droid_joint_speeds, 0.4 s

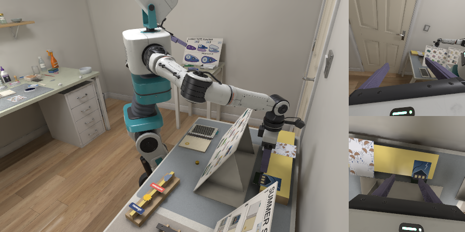R joints 75 82 -94 80 -88 71 40, 390 -580 89, 0 1 -100, -68 -73 0, 82. L joints -21 47 68 129 -55 89 -8, 314 314 416, 55 -76 -35, -66 -65 37, 128. Torso joints 388. Base. Camera -113 -1149 704, 20 85 -49, 96 -26 -6

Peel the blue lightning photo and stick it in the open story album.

[-0.07, 0.20, 0.00, -0.05, 0.12, -0.01, -0.29, 0.36, 0.00, 0.00, 0.00, 0.00, 0.00, 0.00, 0.00, 0.00, 0.000, 0.000, 0.000, 0.000]
